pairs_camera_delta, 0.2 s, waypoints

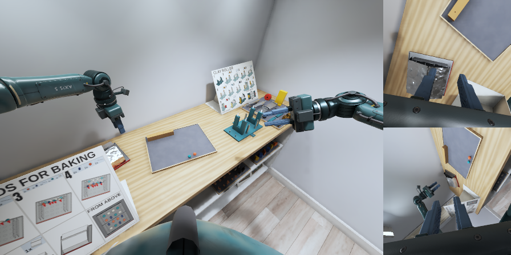R 266 -29 484, -90 18 40, 29 93 23, 24. L -313 1 596, 0 75 66, 73 45 -51, 40. Base. Camera 575, 0 -76 -65

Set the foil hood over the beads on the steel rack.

R: position x=+0 y=+0 z=+0 | L: position x=+5 y=-3 z=-2 rotation rx=+0.0 ry=+0.1 rz=-0.1 | base forward=+0 left=+0 turn_left=+0.0
